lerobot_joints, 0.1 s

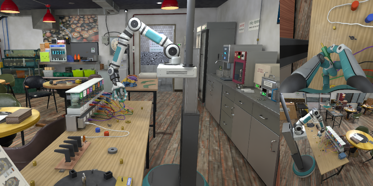R joints -7 48 111 37 46 24, 439 158 1011, -35 39 -85, 57 -63 -52, 39, tips 0 28 100, 14 -2 144, 16 22 108, -16 22 108, -13 -2 144. Torso joints 919. Base. Camera 93 1765 1418, 12 -97 -21, -99 -12 -1
{"j1.pos": -7.2, "j2.pos": 48.4, "j3.pos": 111.0, "j4.pos": 36.7, "j5.pos": 46.1, "j6.pos": 23.6, "grip.pos": 24, "thumb_x.pos": 0.0, "thumb_y.pos": 27.8, "thumb_z.pos": 100.0, "index_x.pos": 13.9, "index_y.pos": -1.5, "index_z.pos": 144.1, "middle_x.pos": 15.7, "middle_y.pos": 22.0, "middle_z.pos": 108.2, "ring_x.pos": -16.2, "ring_y.pos": 21.7, "ring_z.pos": 108.0, "little_x.pos": -12.8, "little_y.pos": -1.5, "little_z.pos": 143.5, "t1.pos": 918.8, "forward.pos": 0.0, "left.pos": 0.0, "turn_left.pos": 0.0}

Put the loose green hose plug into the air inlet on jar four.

{"j1.pos": -7.1, "j2.pos": 46.6, "j3.pos": 109.0, "j4.pos": 28.7, "j5.pos": 51.2, "j6.pos": 22.3, "grip.pos": 24, "thumb_x.pos": 0.0, "thumb_y.pos": 27.8, "thumb_z.pos": 99.4, "index_x.pos": -0.7, "index_y.pos": 0.0, "index_z.pos": 135.7, "middle_x.pos": 15.3, "middle_y.pos": 22.0, "middle_z.pos": 108.9, "ring_x.pos": -16.1, "ring_y.pos": 22.1, "ring_z.pos": 108.3, "little_x.pos": 1.6, "little_y.pos": 0.3, "little_z.pos": 134.5, "t1.pos": 918.8, "forward.pos": 0.0, "left.pos": 0.0, "turn_left.pos": 0.0}
